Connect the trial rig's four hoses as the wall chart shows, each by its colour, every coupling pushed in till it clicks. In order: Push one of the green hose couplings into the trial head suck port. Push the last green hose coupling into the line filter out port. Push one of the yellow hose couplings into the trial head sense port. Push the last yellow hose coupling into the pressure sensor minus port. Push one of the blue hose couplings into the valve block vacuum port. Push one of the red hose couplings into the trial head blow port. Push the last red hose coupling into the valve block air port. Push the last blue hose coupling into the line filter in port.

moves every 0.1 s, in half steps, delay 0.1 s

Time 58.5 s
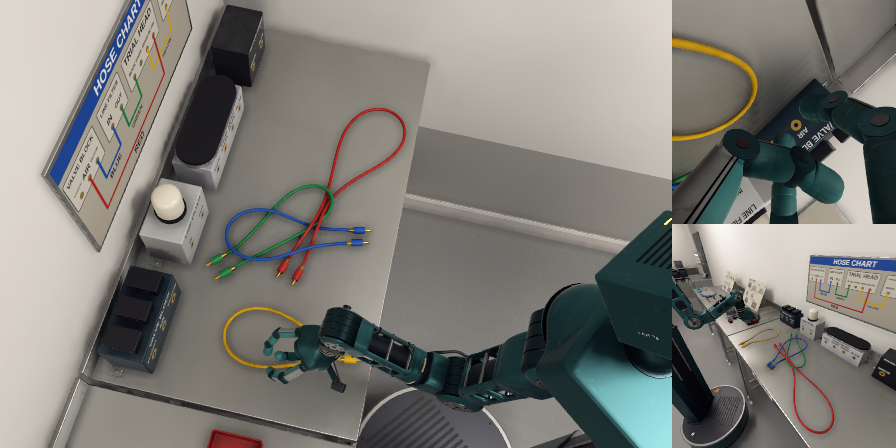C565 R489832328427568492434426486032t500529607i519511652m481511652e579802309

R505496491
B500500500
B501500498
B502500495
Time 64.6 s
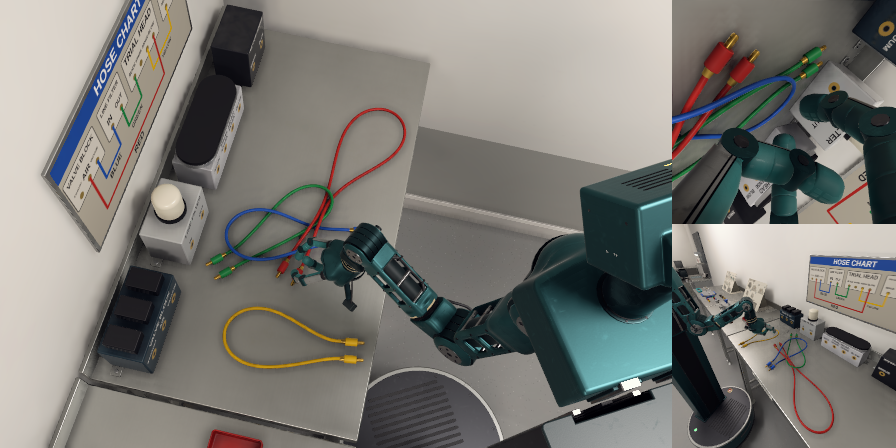C565 R502832379428567518433426509032t500529607i519511652m481511652e580802332

hold
hold
hold
hold
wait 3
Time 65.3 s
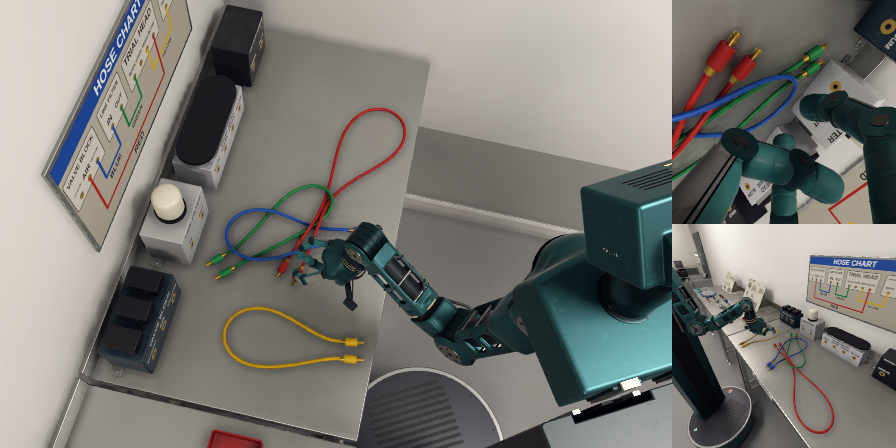C565 R502832379428567518433426510032t500529607i519511652m481511652e580802332

hold
hold
hold
hold
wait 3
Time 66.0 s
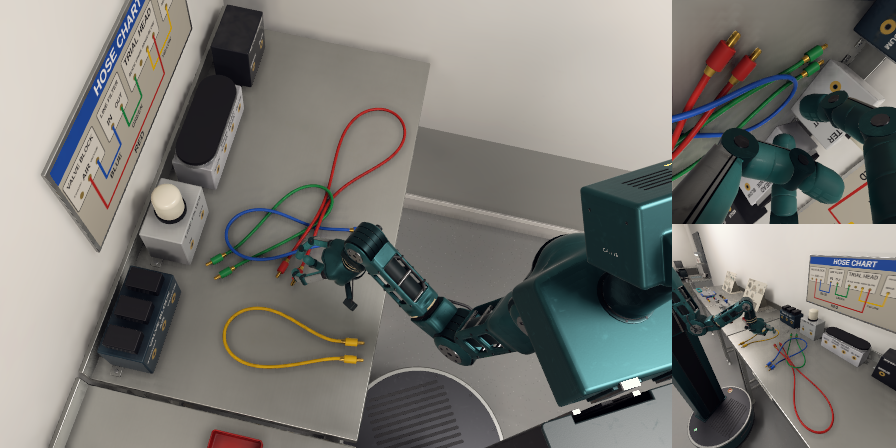C565 R502832379428567518433426510032t500529607i519511652m481511652e580802332

hold
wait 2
B494500500
B480500500
B466500500
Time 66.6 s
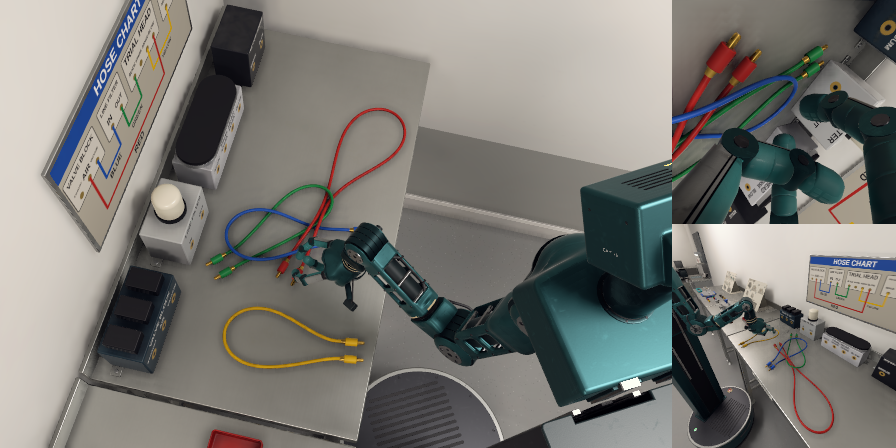C565 R503832378428568518433426510032t500530607i519511652m481511652e581802331

B459500501
B464500501
B478500501
hold
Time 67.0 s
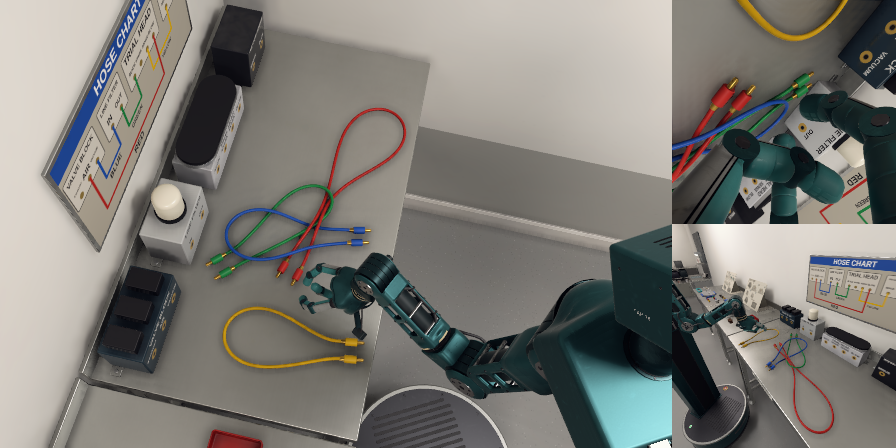C565 R507831361428567518433426509032t500530607i519511652m481511652e585802317

hold
hold
hold
hold
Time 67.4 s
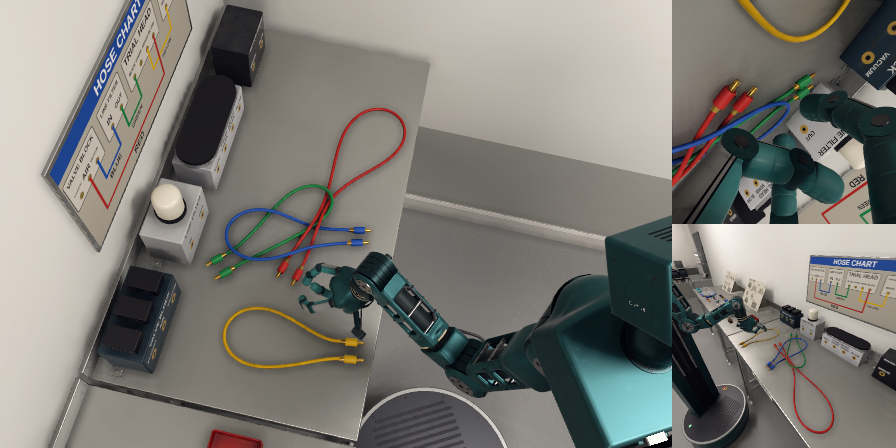C565 R506833364428568517433427510032t500529607i519511652m481511652e585802315

hold
hold
hold
hold
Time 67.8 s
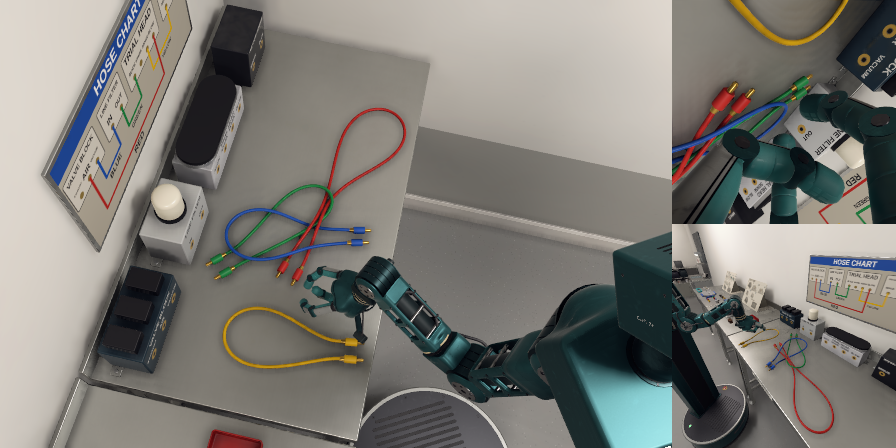C565 R507832362428567518433426509032t500530607i519511652m481511652e585802315

B500500496
B500500485
B500500468
R503498499 B500500453
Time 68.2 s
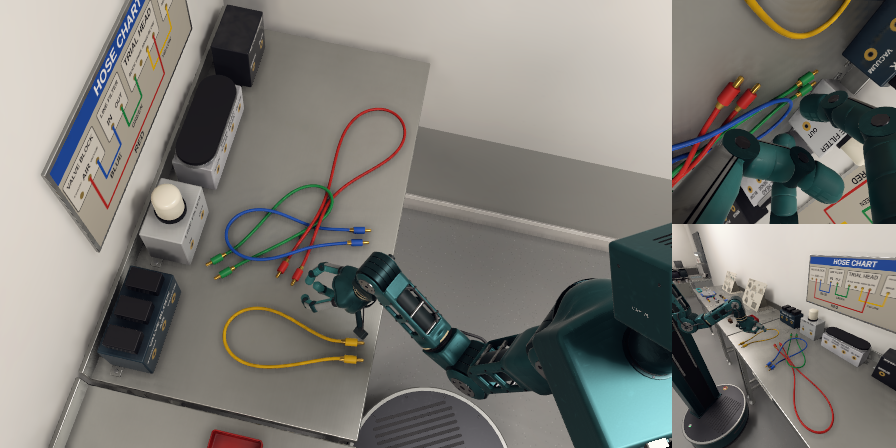C565 R509832365429568519433426511032t500529607i519511652m481511652e586802316

B500500441
R503502505 B500500432
B500500426
R502500500 B500500424
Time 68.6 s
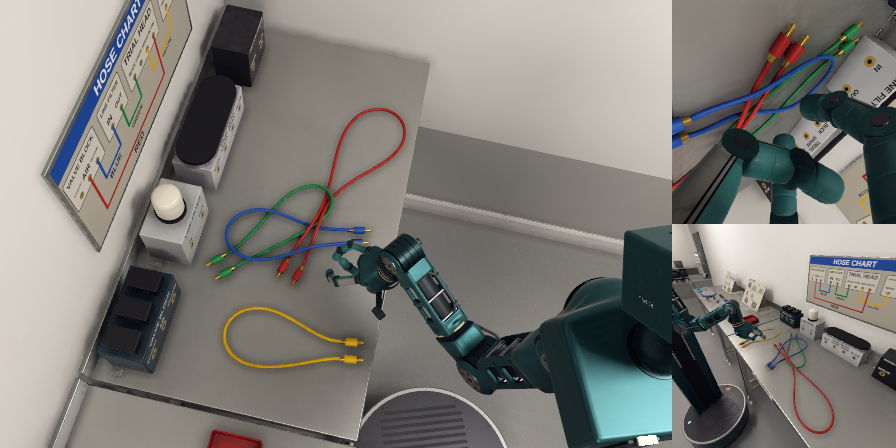C565 R524832381433568531436426523032t500530607i519511652m481511652e591802318

B500500427
B500500433
B500500442
B500500454
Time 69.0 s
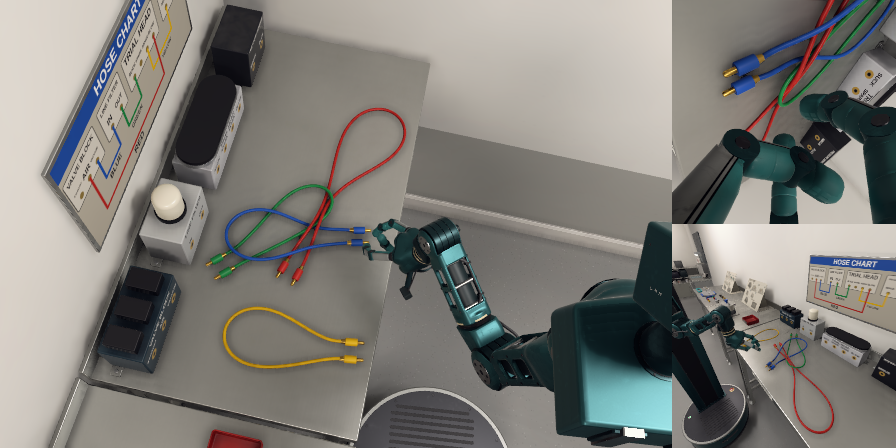C565 R546832395441567544442426535032t500529607i519511652m481511652e598802320

R498500500 B500500469
B500500486
R496500499 B505500497
B514500501
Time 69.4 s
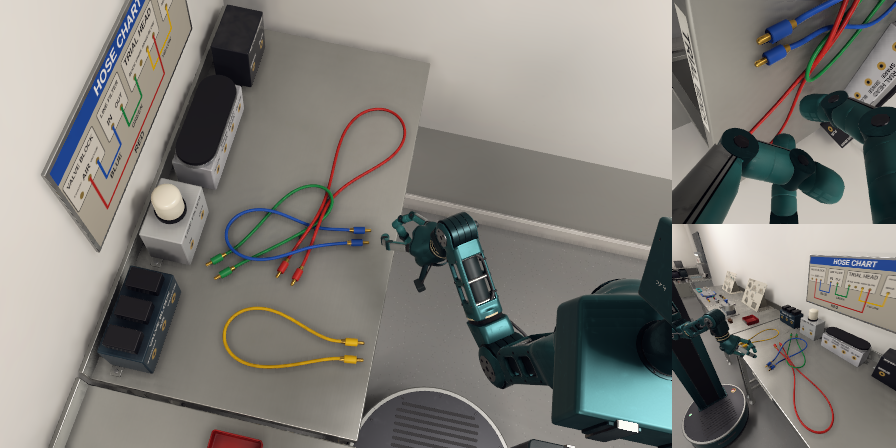C565 R554832399445567549445426539032t500530607i519511652m481511652e601802321

B527500501
B539500501
R503504510 B549500501
B557500500
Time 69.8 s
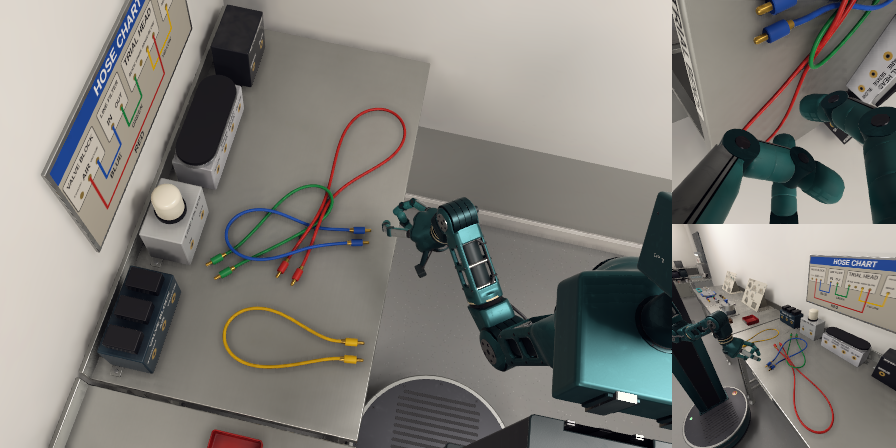C565 R556832410445567549445426539032t500530607i519511652m481511652e603802330

B563500500
B567500500
B569500501
B568500501
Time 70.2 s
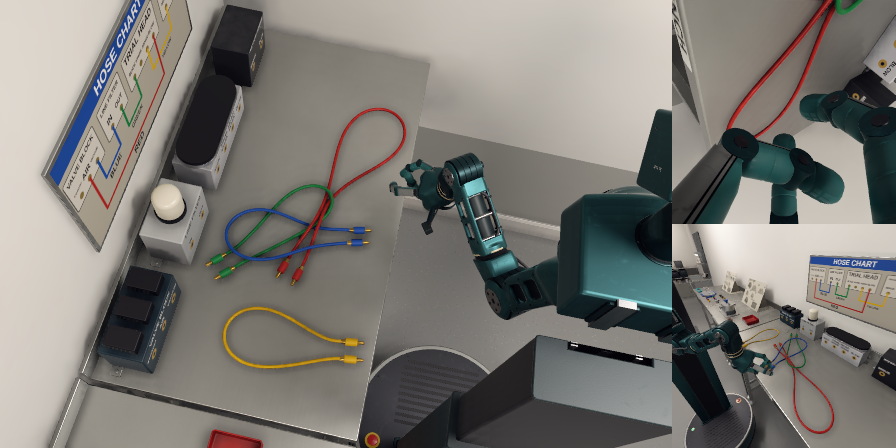C565 R561832436445567549445426539032t500529607i519511652m481511652e608802355

B564500501
B557500500
B550500500
B540500500
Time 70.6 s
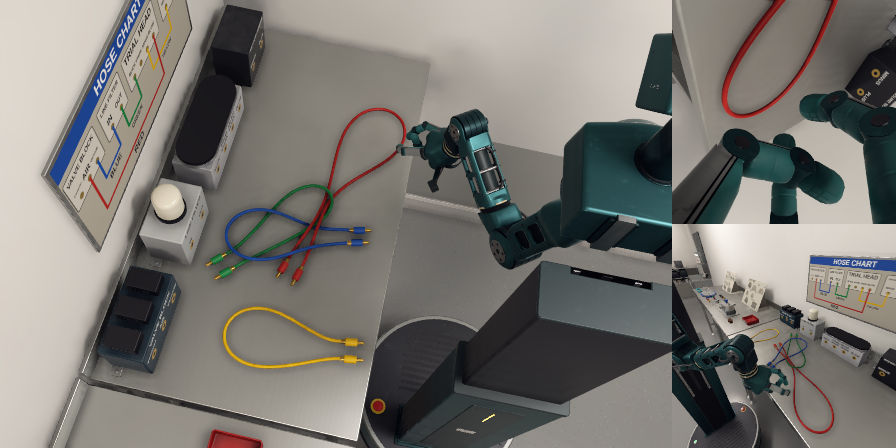C565 R566832462444568548445426540032t500530607i519511652m481511652e613802381

B529500500
B516500500
B506500502
B502500507
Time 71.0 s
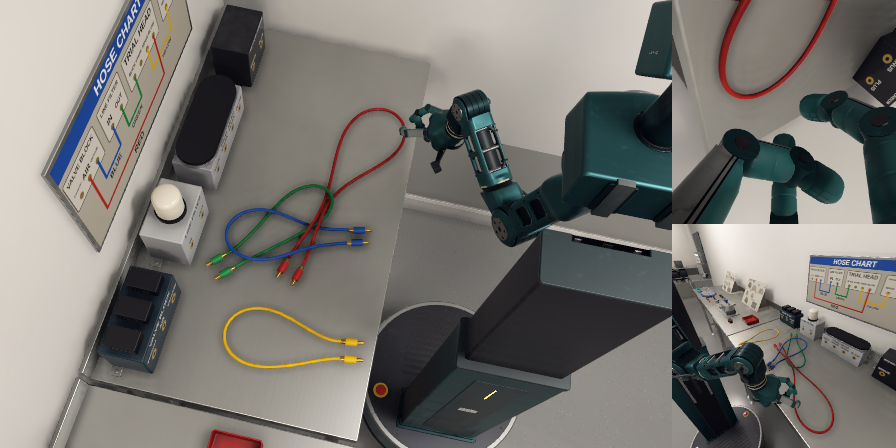C565 R568832473444568548445427539032t500529607i519511652m481511652e615802394

B504500515
B508500524
R499502504 B511500532
B514501540
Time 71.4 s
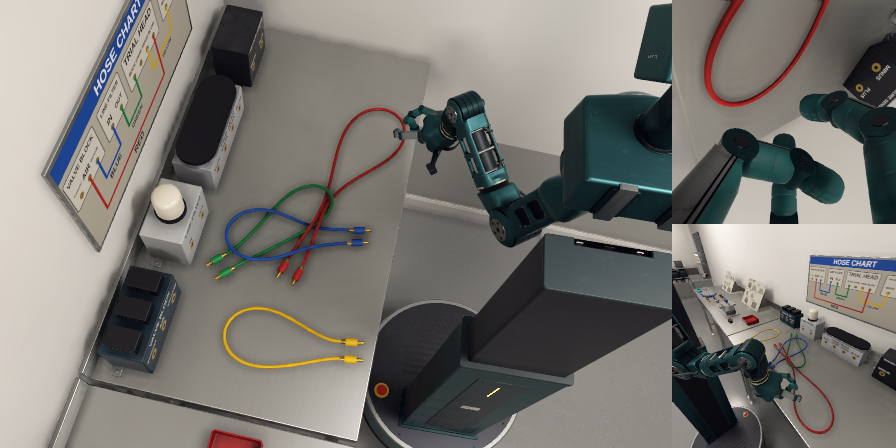C565 R563832471442567546443426536032t500530607i519511652m481511652e614802395

B517501548
B519501554
B521501560
R498500498 B523501567
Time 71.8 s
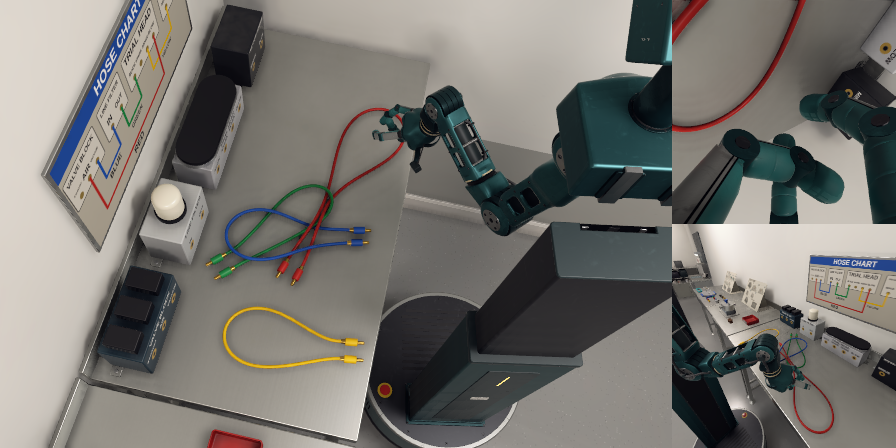C565 R548832469436567537438426528032t500529607i519511652m481511652e610802401

B525502573
B527502577
B529502580
B529502582
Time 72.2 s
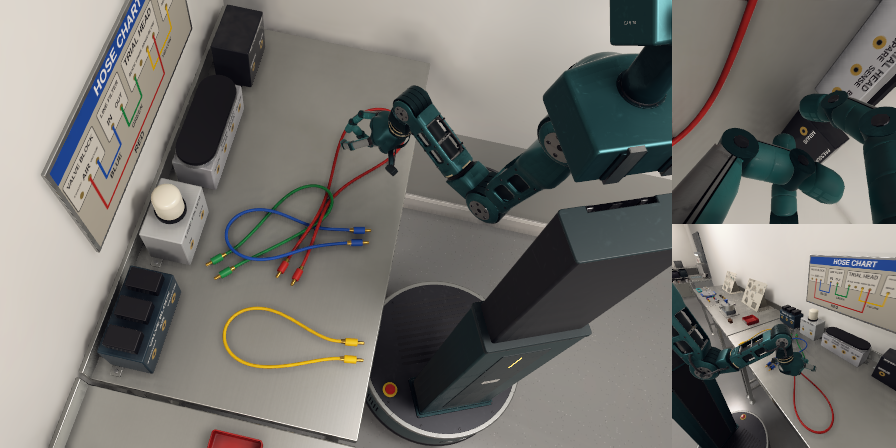C565 R527832462430567523434426514032t500530607i519511652m481511652e603802409

R498500499 B530502585
B530503586
B531503587
B530503586
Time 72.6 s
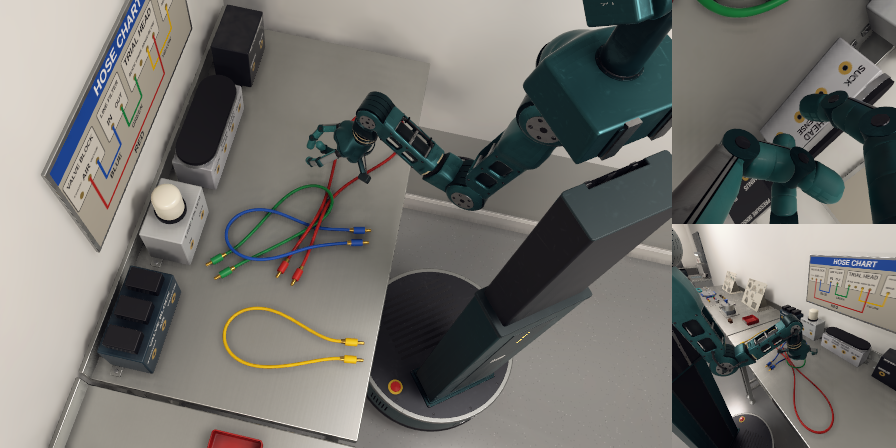C565 R505832449426567505432426498032t500530607i519511652m481511652e592802416

B530503583
B529503582
B528502579
B526502575
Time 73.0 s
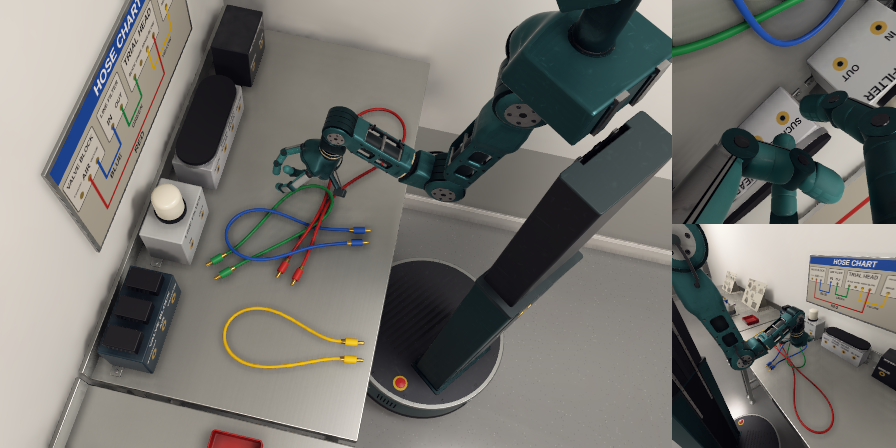C565 R487832431427568487435426481032t500529607i519511652m481511652e580802420

B525502571
B523502567
B521502560
B519502554
